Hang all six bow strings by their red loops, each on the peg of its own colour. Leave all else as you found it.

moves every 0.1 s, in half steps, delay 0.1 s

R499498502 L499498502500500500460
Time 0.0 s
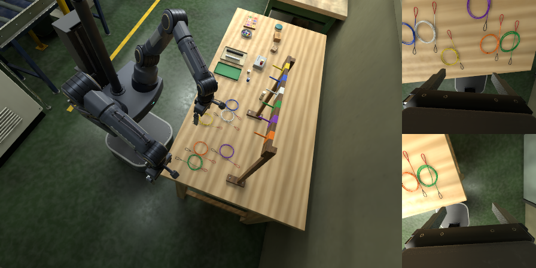C563 R478727310500600500447500415110e419639353 L524724385500600500447500415110e487641450

L515508505498500499460
L541524511497502496460
L567538516498502495500
L584546520496502494460
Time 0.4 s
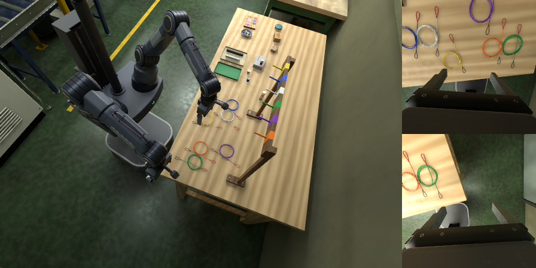C563 R478727310500600500447500415110e419639353 L533728386502600499446500416089e491644449

L589550522496502494460
L590552525496502494460
L589552522494502493460
L592552521494502493473
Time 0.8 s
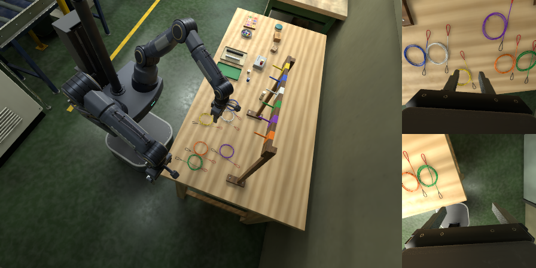C563 R478727310500600500447500415110e419639353 L552740391506600496445500416031e500652448

L590550520496502494500
L587548521496502494500
L579544520496502494500
L562534514496502494500
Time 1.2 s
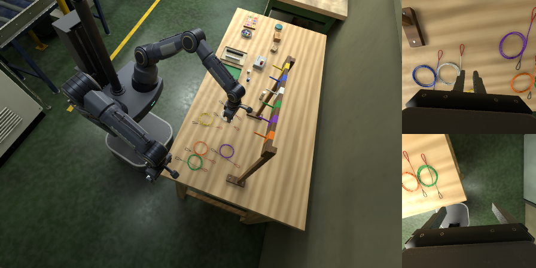C563 R478727310500600500447500415110e419639353 L570750395509599494444500417019e508660447

L538520509
L515508505
hold
hold
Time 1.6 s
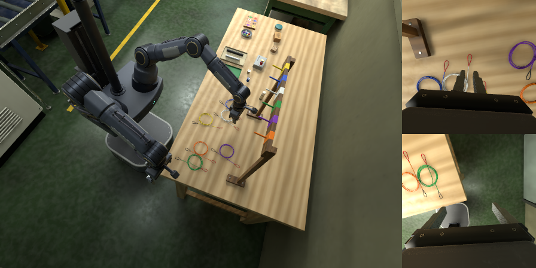C563 R478727310500600500447500415110e419639353 L577754396511599492443500418019e513667447

hold
hold
L497496501
L496496503
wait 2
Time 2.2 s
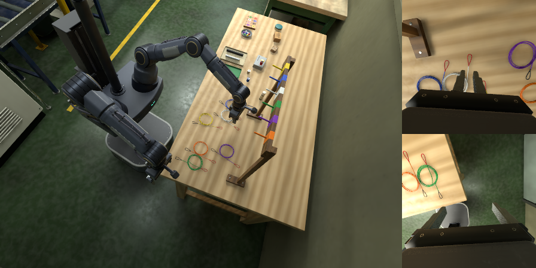C563 R478727310500600500447500415110e419639353 L576753397511599492443500418019e513666447

L497502501
L498520499498502499500
L500542500
L499556502500504500500
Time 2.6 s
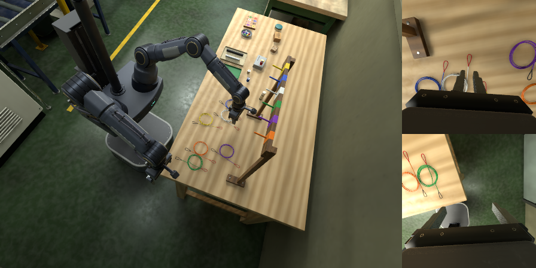C563 R478727310500600500447500415110e419639353 L576758396511599492443500418019e514668447

L499558502
L498546499
L497532501
L499514502
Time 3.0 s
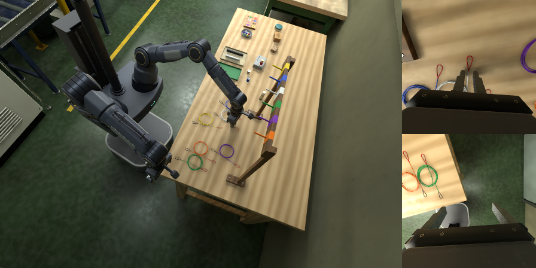C563 R478727310500600500447500415110e419639353 L576768396511599492441500419019e516673445

L499504502
L499504502500500500481
hold
hold
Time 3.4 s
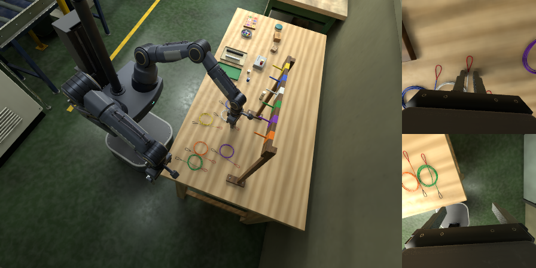C563 R478727310500600500447500415110e419639353 L576768396511599492441500419017e516673445

hold
hold
hold
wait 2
L494474504498500495500
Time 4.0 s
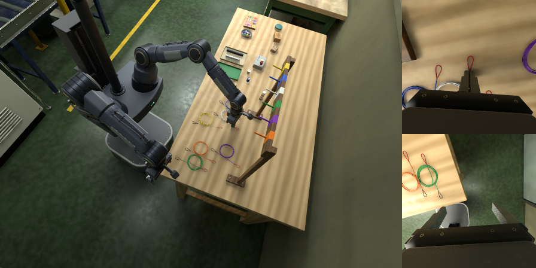C563 R478727310500600500447500415110e419639353 L576768396511599492441500419001e516673445

L487440505494498488500
L484410501489496481500
L484404497485496475500
L487410494485496471500
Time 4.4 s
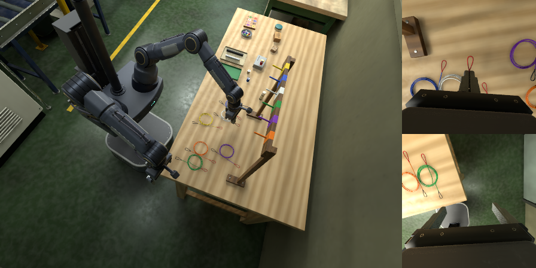C563 R478727310500600500447500415110e419639353 L574755397522597487443501418001e511663449

L488420492485494471500
L490426493485494471500
L490426493483494470500
L490424493484494468500
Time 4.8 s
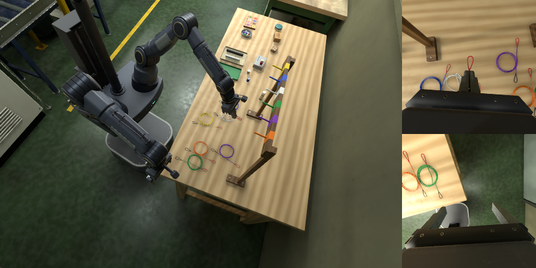C563 R478727310500600500447500415110e419639353 L572736395546586476448504415001e495645454

L490424493484494468500
L490424493484494468500
L490424493484494468500
L488424492484494468500
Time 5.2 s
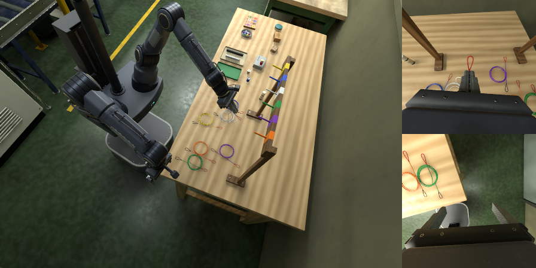C563 R478727310500600500447500415110e419639353 L570720393565569469453505412001e479637451

L489426495483494470500
L489426495483492470500
L489424495484492468500
L489418495484494468500
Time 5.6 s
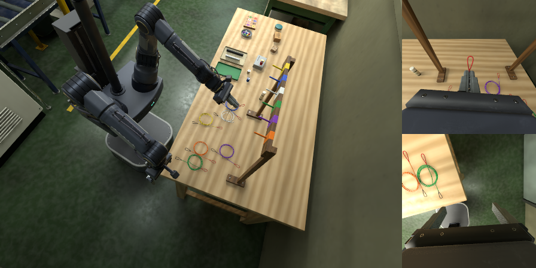C563 R478727310500600500447500415110e419639353 L567704391580548465458504409001e457636436

L488418497484494468500
L487420499484492468500
L488422497484492468500e426564419
L488422497484494468500
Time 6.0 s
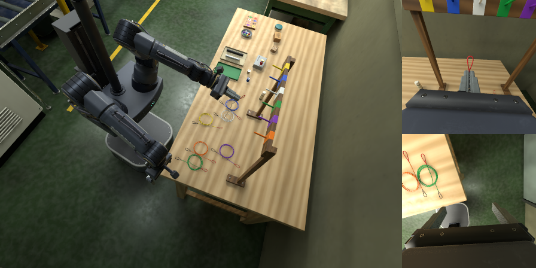C563 R478727310500600500447500415110e419639353 L565687390590524464463502407001e439645421

L488424497484494468500
L489436499486494473500
L491456500491496481500
L496476503494496488500
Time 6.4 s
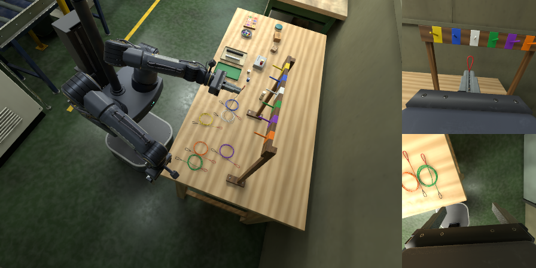C563 R478727310500600500447500415110e419639353 L562673389594504466466500406001e430657411

L498492504
hold
hold
hold
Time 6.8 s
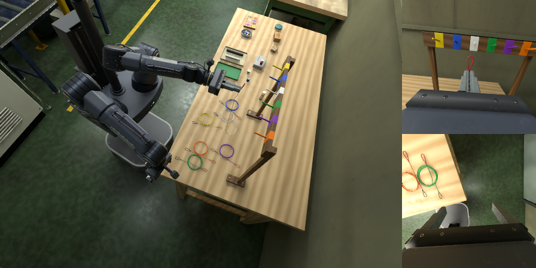C563 R478727310500600500447500415110e419639353 L562672389594501467467500406001e429658409

L501500503
hold
hold
hold
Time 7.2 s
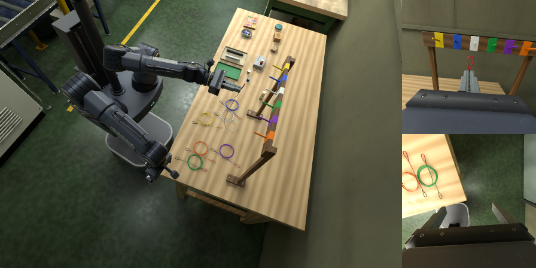C563 R478727310500600500447500415110e419639353 L562672389594501467467500406001e429658409

hold
L517488492498502495500
L535474481496502489500
L551464471496502485500
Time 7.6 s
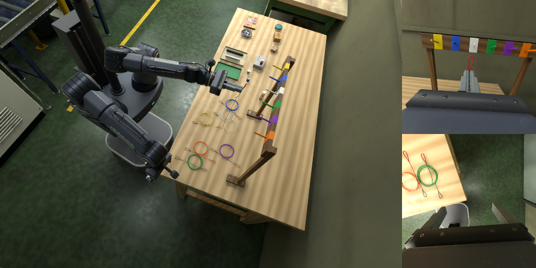C563 R478727310500600500447500415110e419639353 L566670387594498466466500406001e433660407

L556460467494502484500
L549464472495502487500
L534474480496502489500e538534476
L515484492
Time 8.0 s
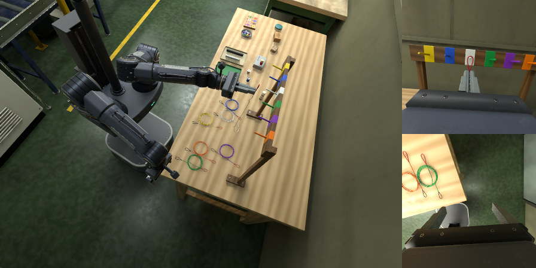C563 R478727310500600500447500415110e419639353 L576663380593487465465500406001e443667401

L503494499499500497500
hold
hold
hold
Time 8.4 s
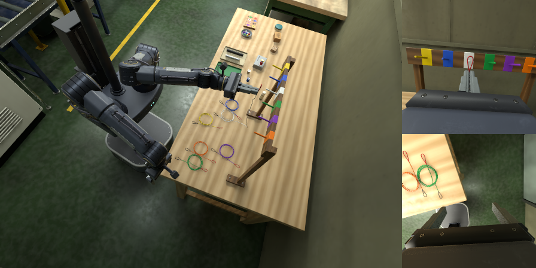C563 R478727310500600500447500415110e419639353 L577662380593486465465500406001e444669400

hold
L500498504
L501498507
hold
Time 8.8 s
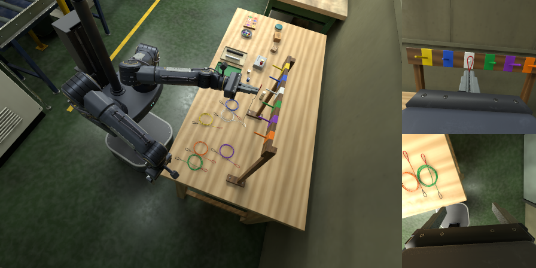C563 R478727310500600500447500415110e419639353 L577662380593486465465500406001e444668400

hold
hold
hold
hold
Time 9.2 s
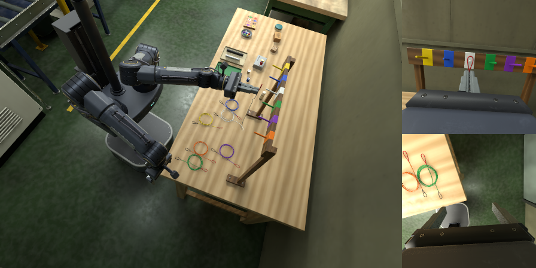C563 R478727310500600500447500415110e419639353 L577662380593486465465500406001e444668400

hold
hold
hold
hold
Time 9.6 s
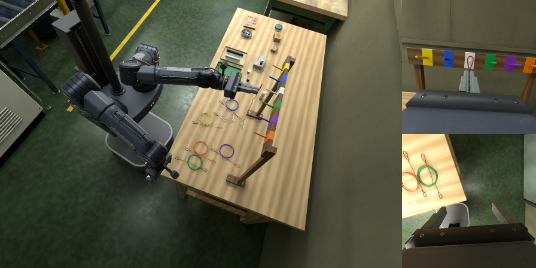C563 R478727310500600500447500415110e419639353 L577662380593486465465500406001e444668400

hold
hold
hold
hold
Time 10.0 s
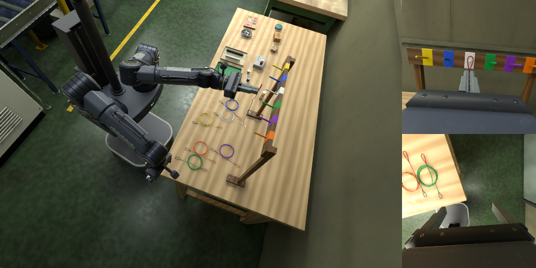C563 R478727310500600500447500415110e419639353 L577662380593486465465500406001e444668400

hold
hold
hold
hold
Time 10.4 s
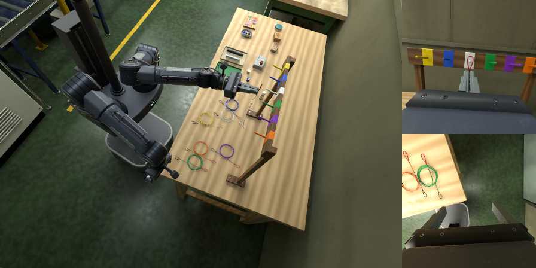C563 R478727310500600500447500415110e419639353 L577662380593486465465500406001e444668400

hold
hold
L511500496
L522502491
L529504489
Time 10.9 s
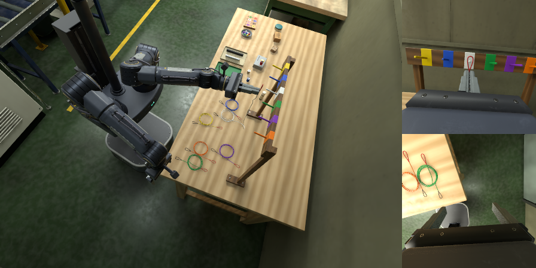C563 R478727310500600500447500415110e419639353 L580662379593486465465500406001e447669400

L528504491
L530504492
L533506491
L530508492
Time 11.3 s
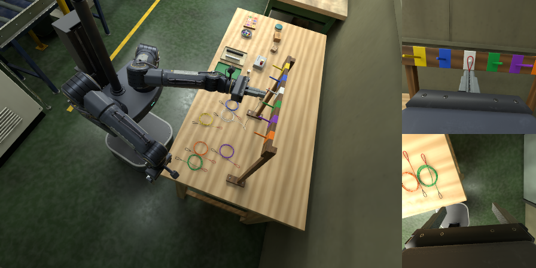C563 R478727310500600500447500415110e419639353 L587664376593486466465500406001e454671399

L523510493498500499518
L512506497
hold
hold
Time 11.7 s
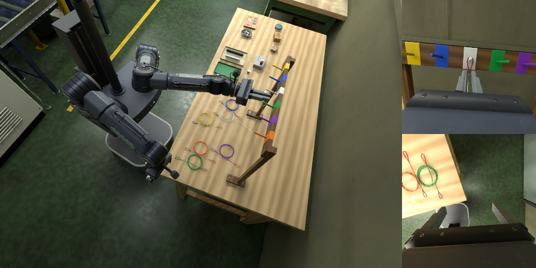C563 R478727310500600500447500415110e419639353 L590665375593486466465500406019e457674398

hold
hold
hold
hold
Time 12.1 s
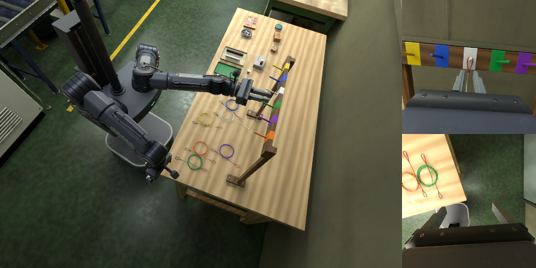C563 R478727310500600500447500415110e419639353 L590665375593486466465500406019e457674398

hold
L497496501
hold
hold
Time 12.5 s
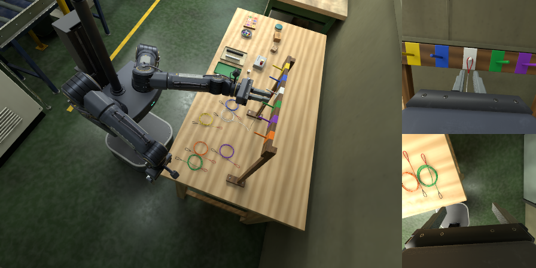C563 R478727310500600500447500415110e419639353 L590665375593486466465500406019e457673398

hold
hold
hold
hold
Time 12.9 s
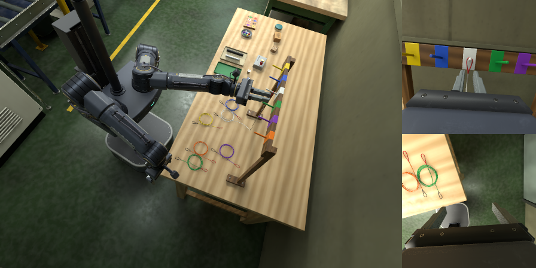C563 R478727310500600500447500415110e419639353 L590665375593486466465500406019e457673398

hold
hold
hold
R470494488497500496500 L466502515502500501500
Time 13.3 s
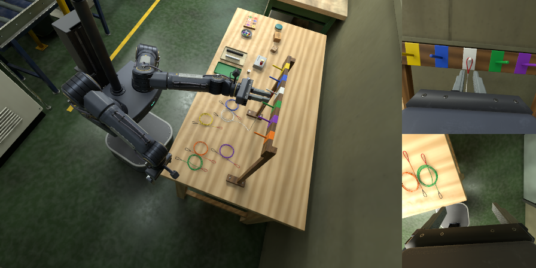C563 R478727310500600500447500415110e419639353 L590665375593486466465500406019e457673398

R439492474496498494500 L434510522503500504500
R415488464495496491500 L420534511507502514500e428470512
R411486460495496491500 L431566492510504525500
R405486457494498490500 L441586479514506531500
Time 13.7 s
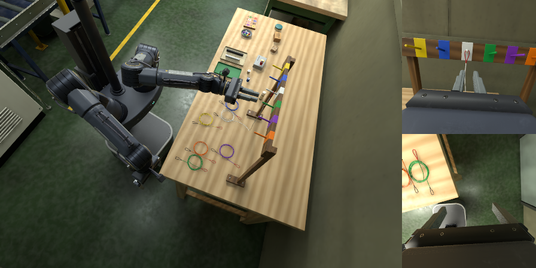C563 R462725303506600497449501414110e405635353 L575673376593497464464501407019e443667401

R405486457494498490500 L451594473518506533500
R409486459495496491500 L461594470518506533500
R405486457495496491500 L464598468517506535500
R407486458494498490500 L472594465517506535500
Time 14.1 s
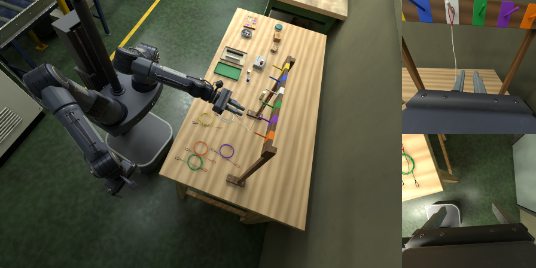C563 R442722293513599494451501413110e391633355 L566694369589524461459504409019e441656409

R407486458494498490500 L480592462517506535500
R407486458494496490500 L490592460517506535500
R405486457494496490500 L496594456517506535500
R405486457494498490500 L502594453515508534500
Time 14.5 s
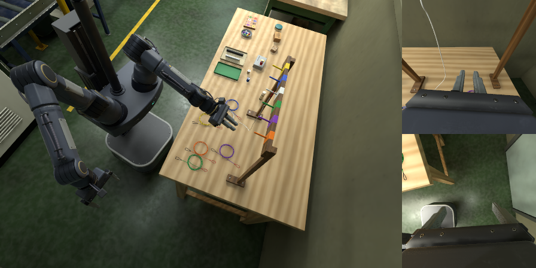C563 R421720283521597490453501411110e383633358 L564715359578550463455504411019e458649417

R410486457494498493500 L508590451515508534500
R403486457494498493500 L515592450517508535500
R407486458494496490500 L518592447517506535500
R421488465495496491500 L522592444515506534500
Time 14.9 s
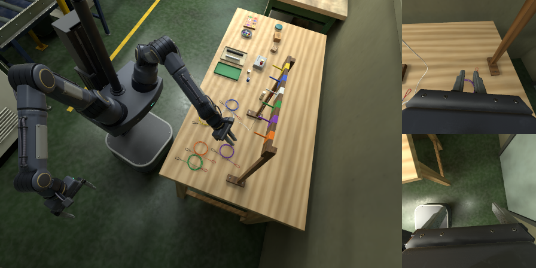C563 R401717273528595486455500411110e383634355 L567735348561572467450504414019e484658419

R441490475496498494500 L523588447513508533500
R466494488 L523578456512506530500
R487496499 L518558466509504522500
L509528482504504511500
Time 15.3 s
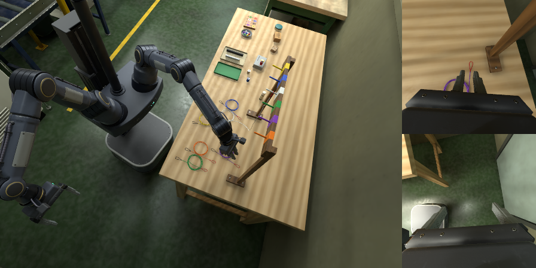C563 R393716270531594485456500410110e384635352 L572751338543586473446501416019e500682414

L502508496
L499498502500500500500
hold
L499498502
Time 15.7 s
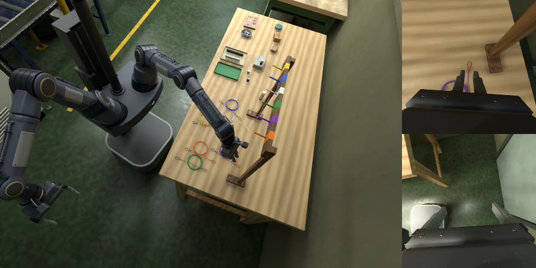C563 R393716270531594485456500410110e384635352 L572753337542587473445501416019e500685413

R501498503
hold
R500496504
R499496506
hold
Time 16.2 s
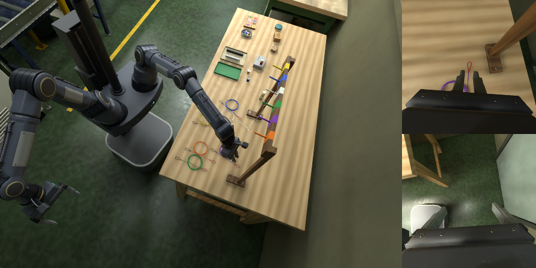C563 R393716270531594485456500410110e384635353 L572753337542587473445501416019e500685413

hold
hold
L499518502
L497540501
L497554501498500499500
